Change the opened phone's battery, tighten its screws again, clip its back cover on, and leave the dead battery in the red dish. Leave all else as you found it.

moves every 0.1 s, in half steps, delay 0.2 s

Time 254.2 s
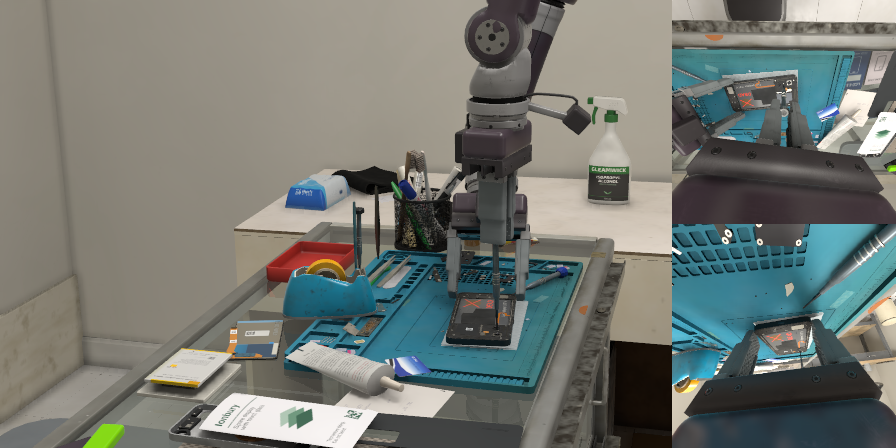C515 R544615588488580441598500480074e582507622 L543588559500600500471500404014e569466550

L504502500502384500500
L504502500502384500500
L504502500502384500500
L502502500500384500500
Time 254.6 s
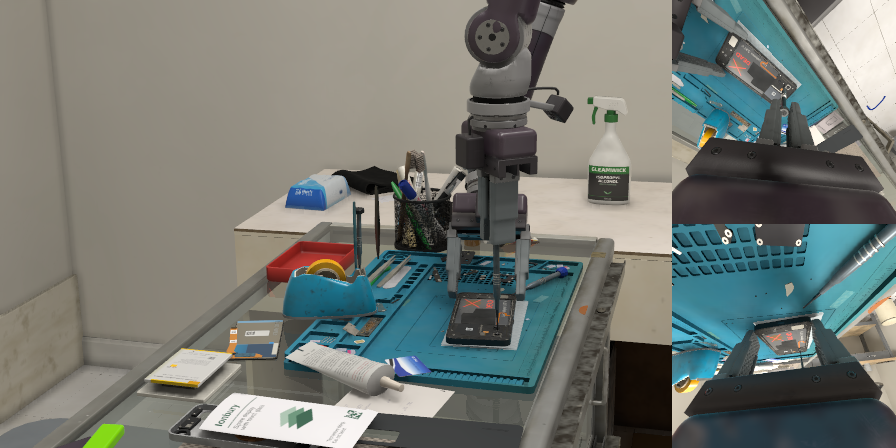C515 R544615588488580441598500480074e582507622 L544588559500600500551500414014e569466550

L502500502500382500500
L504502502500382500500
L504502500502384500500
L504502500502384500500
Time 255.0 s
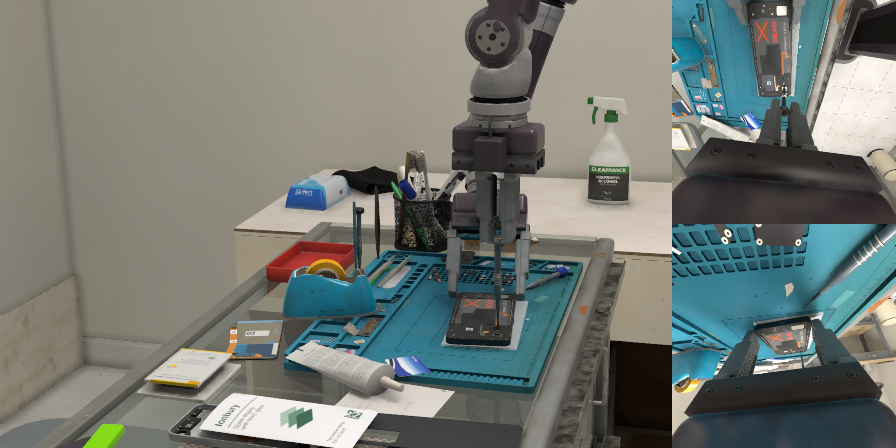C515 R544615588488580441598500480074e582507622 L544588559500600500600500491014e569466550

L502502500500384500500
L502500500500392500500
L504496500500430500500
L504492500500472500500
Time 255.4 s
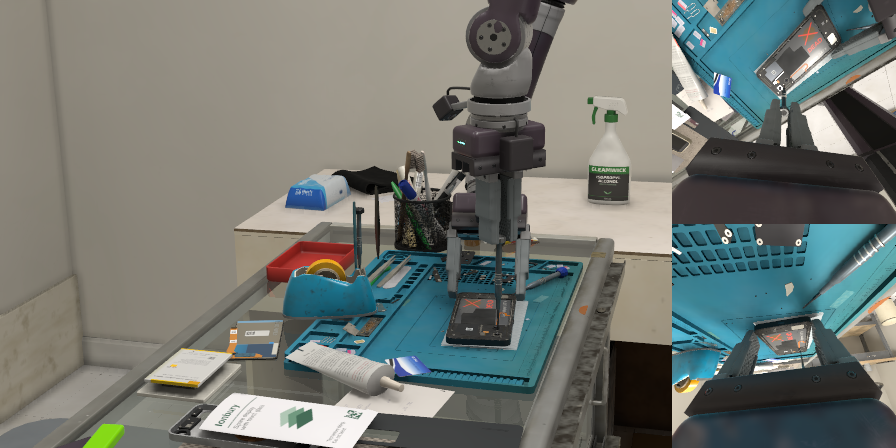C515 R544615588488580441598500480074e582507622 L544588559500600500581500559014e569466550

L504492500500494500500
L502494500
hold
L502498500
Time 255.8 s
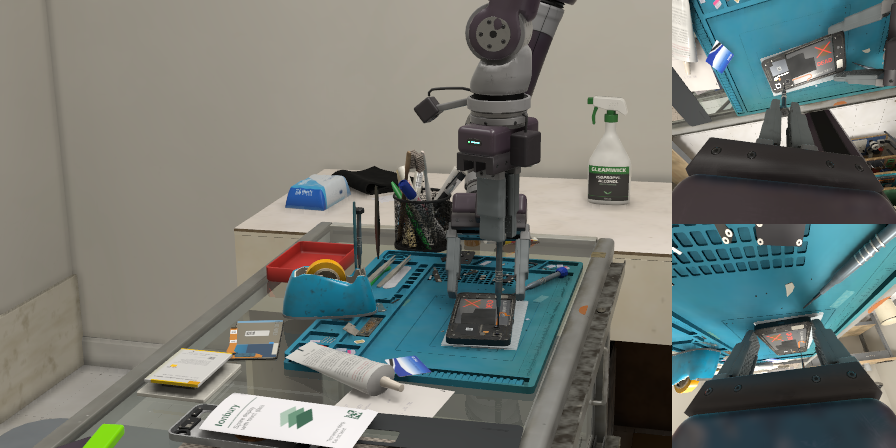C515 R544615588488580441598500480074e582507622 L544587559500600500566500575014e570465550

L502500500500508500500
L502498500500544500500
L502498500500584500500
L504498500500606502500
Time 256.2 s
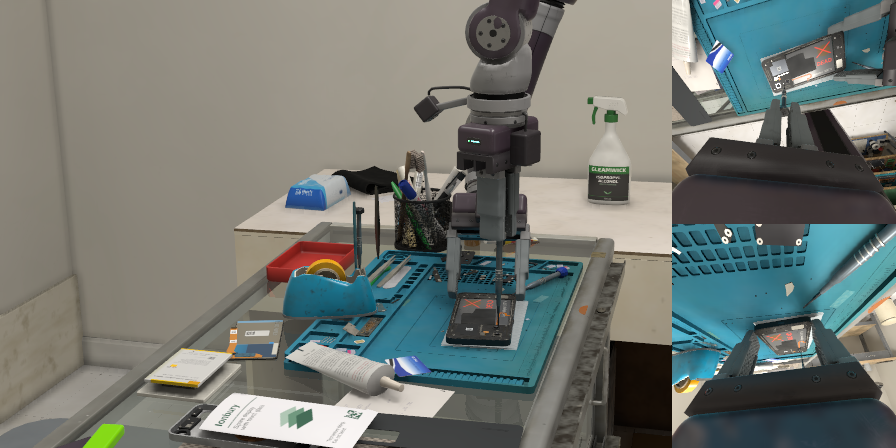C515 R544615588488580441598500480074e582507622 L544587559501600500570499571014e569465550

L504498500500612502500
L502498498500612500500
L502498498500610500500
L502498500500610500500
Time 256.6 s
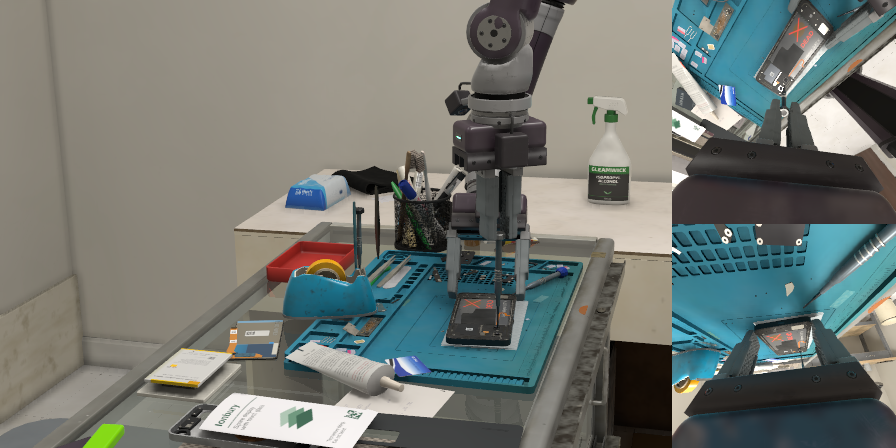C515 R544615588488580441598500480074e582507622 L544587559500600500600500503014e570465549

L502498500500610500500
L502500500500612500500
L502500500500612500500
L502498500500610500500
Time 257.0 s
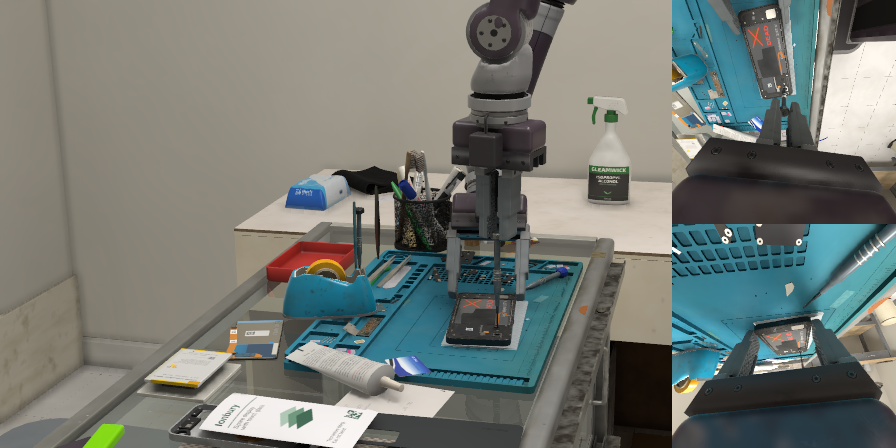C515 R544615588488580441598500480074e582507622 L544587559500600501572500431014e570465549

L502498500500610500500
L502498500500612502500
L502498500500612502500
L502498500498610502500
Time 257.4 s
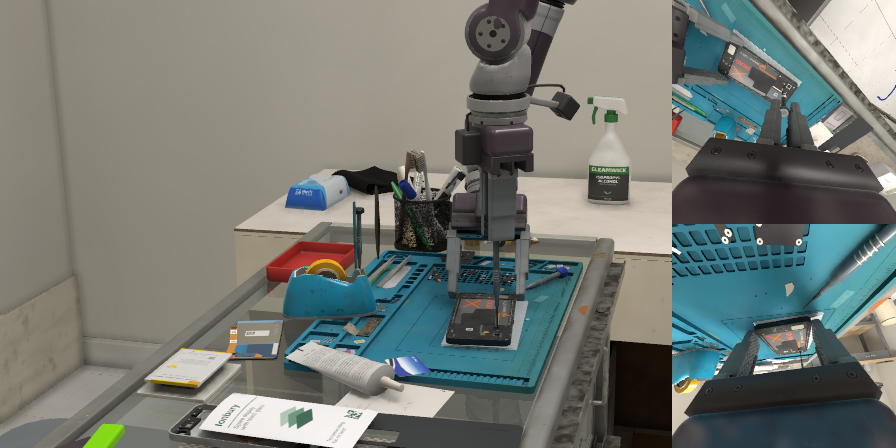C515 R544615588488580441598500480074e582507622 L544587559501600501500501400014e570466549

L502498500498610500500
L502498502500610500500
L502498502500612500500
L502498500500612502500
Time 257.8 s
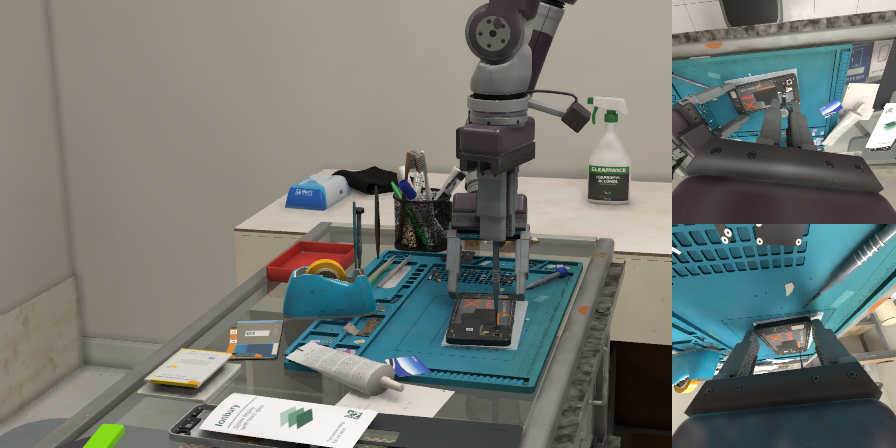C515 R544615588488580441598500480074e582507622 L544587559501600500428500430014e570466549

L502498500500610502500
L502498500500610500500
L504498500500612500500
L504498500500610502500
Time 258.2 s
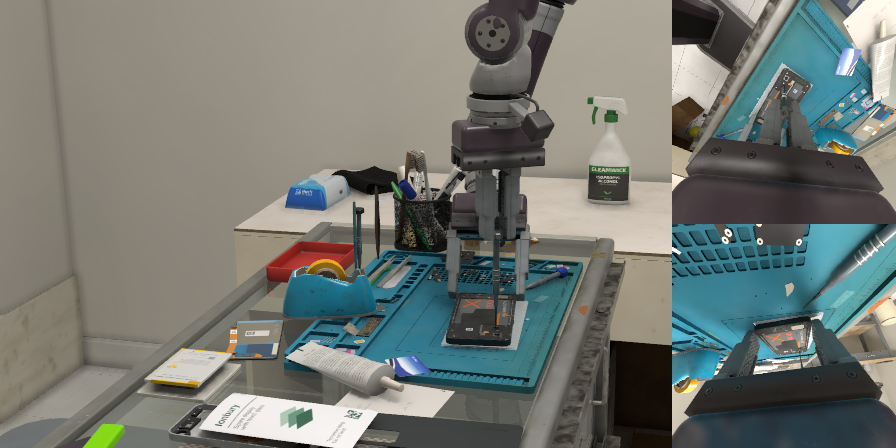C515 R544615588488580441598500480074e582507622 L543587559500600500400500504014e570466549

L504498500500610502500
L502498502500610500500
L502498500500610500500
L502498500500612500500
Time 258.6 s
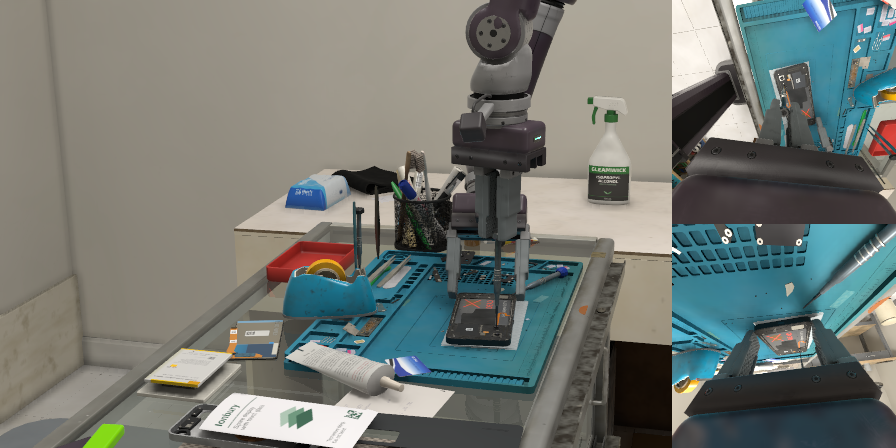C515 R544615588488580441598500480074e582507622 L544587559500600500434500575014e570466549

L504498500500604502500
L504500500500566502500
L504500500500526500500
hold
